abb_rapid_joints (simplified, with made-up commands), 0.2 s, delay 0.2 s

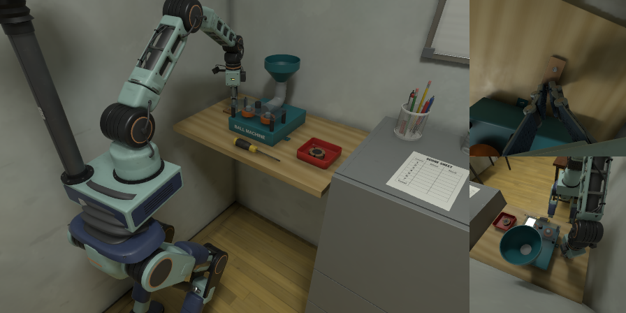R joints 2 45 6 78 -5 58 70, 621 16 832, 0 -1 -100, 91 42 0, 8. Torso joints 261. Base. Camera -446 -622 1425, 70 43 -57, 50 -86 -2
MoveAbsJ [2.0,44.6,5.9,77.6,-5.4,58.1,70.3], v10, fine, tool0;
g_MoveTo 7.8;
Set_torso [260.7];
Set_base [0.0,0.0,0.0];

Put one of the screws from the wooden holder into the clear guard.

MoveAbsJ [2.0,44.3,5.9,77.5,-5.3,58.5,70.2], v20, fine, tool0;
g_MoveTo 7.1;
